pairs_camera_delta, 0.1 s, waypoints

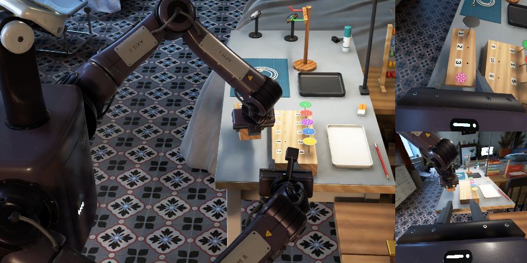R 195 77 1398, 9 -34 94, 100 2 -9, 40. L 149 -14 1764, -2 24 97, 100 -7 4, 60. Camera 1014, -4 -84 -54

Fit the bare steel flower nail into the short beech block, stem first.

R: position x=+0 y=+0 z=+0 rotation rx=+0.6 ry=+0.2 rz=+0.1 | L: position x=+3 y=+30 z=+24 rotation rx=+0.6 ry=-2.1 rz=-1.4 grip=-10
